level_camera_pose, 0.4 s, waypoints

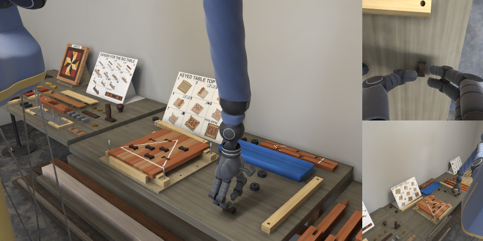R 147 683 963, 0 100 0, -70 0 -71, 22, tips 0 -23 159, 15 22 161, -15 21 161. Base. Camera 724, -1 37 93, 100 2 0
R537671491500600500430500429022t500500500i500500500m500500500 B500500500

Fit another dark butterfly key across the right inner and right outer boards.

R537677491500600500430500429017t500504500i500495500m500495500
